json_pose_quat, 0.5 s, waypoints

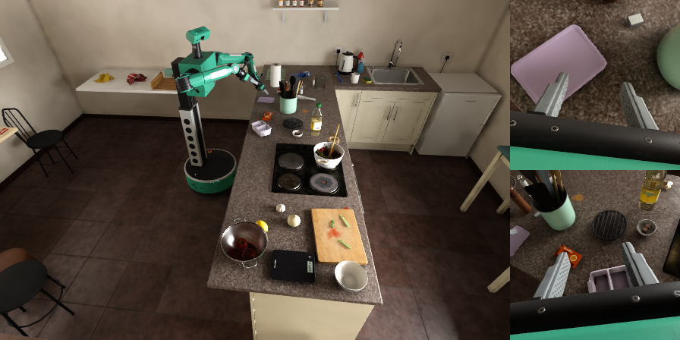R 590 -218 452, 61 50 -62, 64 -77 0, 64. L 563 294 128, 44 41 -80, 70 -71 2, 64. Base. Camera 1097 -2167 1305, -20 73 -65, 97 24 -3
{"right": {"position": [0.590, -0.218, 0.452], "rotation": [0.148, -0.845, -0.307, -0.412], "gripper": 0.064}, "left": {"position": [0.563, 0.294, 0.128], "rotation": [0.113, -0.876, -0.363, -0.297], "gripper": 0.064}, "base": [0.000, 0.000, 0.000]}

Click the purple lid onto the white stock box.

{"right": {"rotation": [0.151, -0.845, -0.310, -0.410]}, "left": {"position": [0.550, 0.358, 0.090], "rotation": [0.161, -0.828, -0.463, -0.274]}}
